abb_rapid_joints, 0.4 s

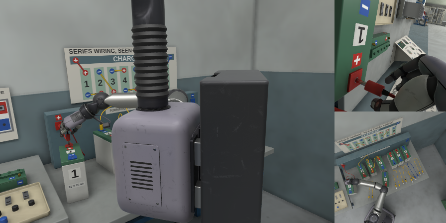R joints 100 84 82 105 -83 -35 -67, 557 -316 218, 67 -27 -69, 37 93 0, 18, tips 13 19 104, 13 61 105, 6 37 62, -8 34 55. Torso joints 704. Base. Camera -119 422 503, 31 -92 -22, -95 -31 -4
MoveAbsJ [99.6,84.3,81.9,104.6,-82.9,-34.7,-67.3], vmax, fine, tool0;
g_MoveTo 17.6;
Set_thumb [12.8,18.5,104.3];
Set_index [12.8,60.8,105.3];
Set_middle [5.6,36.6,62.0];
Set_ring [-8.3,33.8,55.4];
Set_torso [704.2];
Set_base [0.0,0.0,0.0];

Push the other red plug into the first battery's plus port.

MoveAbsJ [100.6,83.8,82.5,104.1,-81.9,-37.0,-67.0], vmax, fine, tool0;
Set_thumb [12.5,17.4,104.6];
Set_index [12.7,61.3,105.5];
Set_middle [5.6,36.4,61.7];
Set_ring [-8.3,33.8,54.6];
Set_base [0.2,-0.1,0.0];
